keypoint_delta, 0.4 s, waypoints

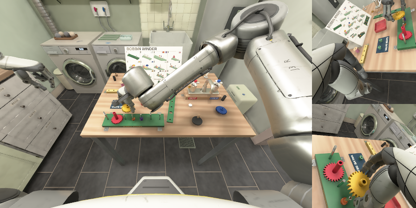R -139 400 340, 0 100 0, -65 0 76, 55, tips 13 15 134, 26 87 135, 7 86 135, -11 46 60. L -506 309 384, 1 100 0, -82 1 -58, 5, tips 16 -36 134, 17 -66 135, 7 -47 80, -11 -44 71. Base. Head 0 48. Camera 510, 0 75 67, 100 0 0

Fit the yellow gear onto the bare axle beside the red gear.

R470515483490500510509500488t500515498i499492499m500494499r500499501 L500500500497500498504500503t500500500i501500500m500500500r500500500 B500500500 E500500
